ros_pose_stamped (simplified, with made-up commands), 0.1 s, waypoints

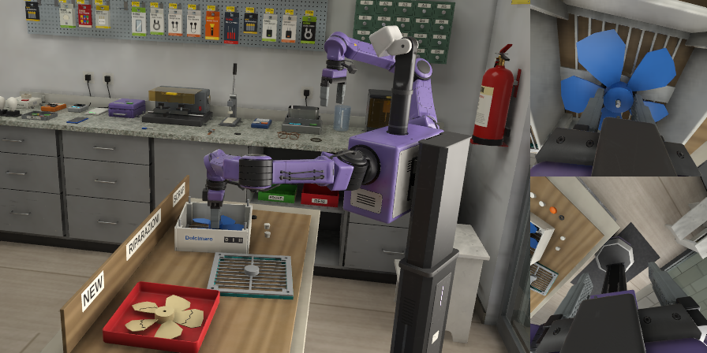R 407 -119 450, 0 0 -100, 0 -100 0, 94. L 506 379 72, 0 0 -100, 65 -76 0, 47. Base. Camera -708 1564 787, 62 -73 -31, -75 -66 5
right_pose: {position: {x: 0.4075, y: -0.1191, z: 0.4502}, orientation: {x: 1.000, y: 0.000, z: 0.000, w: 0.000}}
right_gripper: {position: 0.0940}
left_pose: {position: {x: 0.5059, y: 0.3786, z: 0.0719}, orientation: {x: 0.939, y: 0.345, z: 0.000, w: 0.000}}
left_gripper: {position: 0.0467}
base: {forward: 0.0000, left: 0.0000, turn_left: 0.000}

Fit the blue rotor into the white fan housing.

right_pose: {position: {x: 0.4069, y: -0.1190, z: 0.4506}, orientation: {x: 1.000, y: 0.000, z: 0.000, w: 0.000}}
left_pose: {position: {x: 0.5059, y: 0.3787, z: 0.0709}, orientation: {x: 0.939, y: 0.345, z: 0.001, w: -0.003}}
left_gripper: {position: 0.0597}
